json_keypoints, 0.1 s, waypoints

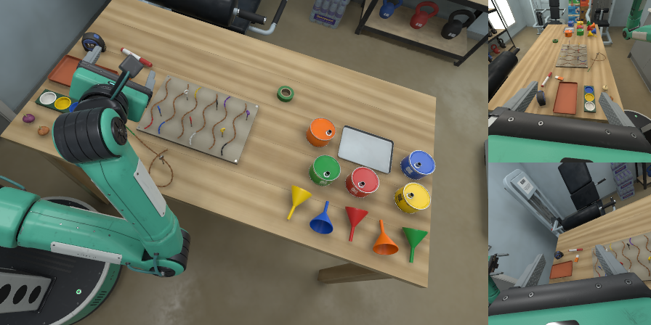R 373 -492 432, 90 24 -36, 8 -91 -41, 90. L 587 83 335, 1 -91 -42, -98 8 -19, 110. Camera 29 -757 879, 42 0 -91, 22 -97 10
{"right": {"points": [265.2, -520.7, 475.4, 369.0, -441.8, 454.6, 377.4, -541.6, 409.1]}, "left": {"points": [585.3, 192.1, 385.6, 523.3, 88.3, 322.3, 650.5, 78.5, 347.3]}}

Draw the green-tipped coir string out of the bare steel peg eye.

{"right": {"points": [250.1, -525.4, 441.5, 353.3, -453.8, 410.1, 359.2, -543.8, 374.4]}, "left": {"points": [585.1, 191.1, 385.3, 523.1, 87.3, 322.0, 650.3, 77.5, 347.1]}}
